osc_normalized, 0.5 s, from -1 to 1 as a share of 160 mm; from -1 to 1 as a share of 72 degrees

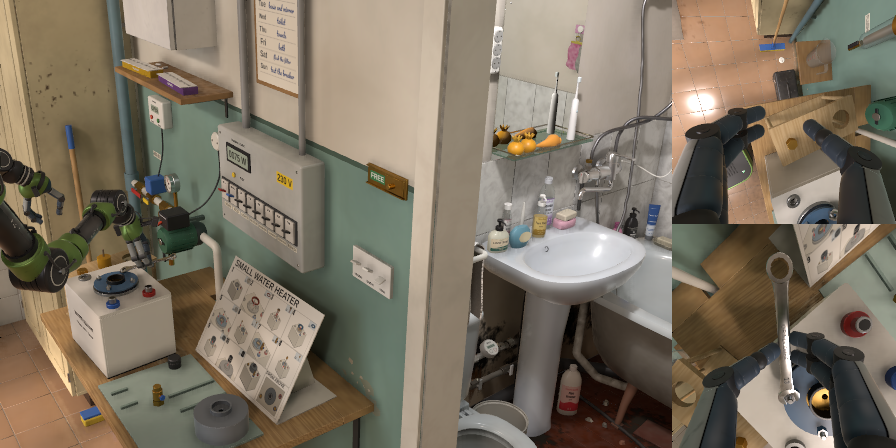R 644 71 254, 23 -19 -95, -72 -70 -3, 8, tips 0 -12 144, 12 13 146, -12 13 146. L 550 440 322, 31 14 -94, 87 -44 22, 42, tips 0 30 146, 12 -28 146, -12 -29 147. Base. Camera -408 -1610 1207, 68 62 -40, 67 -74 1

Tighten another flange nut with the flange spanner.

[0.146, 0.109, 0.045, 0.039, -0.013, 0.244, 1.00, 0.000, 0.000, 0.000, 0.000, 0.000, 0.000, 0.000, 0.000, 0.000, 0.000, 0.000, 0.000, 0.000, 0.000, 0.000, 0.33, 0.000, 0.000, 0.000, 0.000, 0.000, 0.000, 0.000, 0.000, 0.000, 0.000, 0.000, 0.000]
